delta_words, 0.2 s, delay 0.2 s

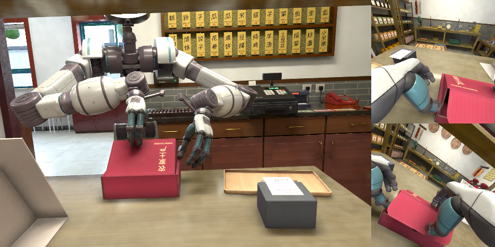R -171 233 913, 1 97 -26, 0 -26 -97, 54, tips 21 20 153, 30 94 155, 6 95 154. L -8 291 882, -51 82 -25, -46 -1 89, 60, tips 21 -18 153, 30 -98 155, 6 -98 154. Base. Camera 386, -1 19 98, 100 4 0

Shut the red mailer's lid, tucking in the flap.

R down 9 near 7 tipnear 11 close 16t501513499i500490498m500495499 L left 1 down 4 tipaway 0 open 3t498503500i500500500m500500500 B500500500
